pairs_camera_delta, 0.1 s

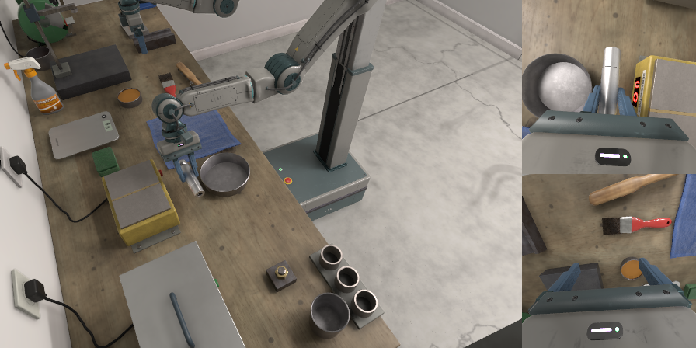R -456 -498 1317, 0 62 79, 42 71 -56, 110. L -214 3 1032, 17 86 49, -86 38 -35, 31. Camera 910, 0 -62 -79

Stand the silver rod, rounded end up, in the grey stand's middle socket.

R: position x=+0 y=+0 z=+0 rotation rx=+0.0 ry=-0.1 rz=+0.1 | L: position x=+45 y=+3 z=-44 rotation rx=-2.5 ry=-15.4 rz=-1.9 grip=-31
